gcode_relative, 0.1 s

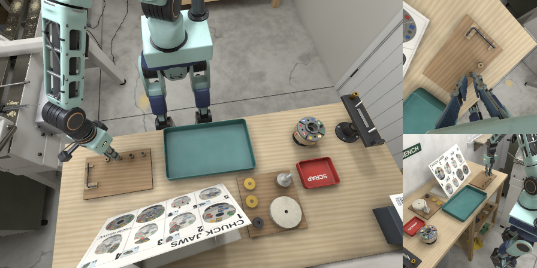R 446 -259 87, 0 0 -100, -56 -83 0, 17. Base. Camera 742 29 809, -41 5 -91, 16 99 -2

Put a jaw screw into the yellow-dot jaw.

G91 G1 X0.4 Y-0.3 Z-5.9 A0.0 B0.5 C-0.3 S16.8
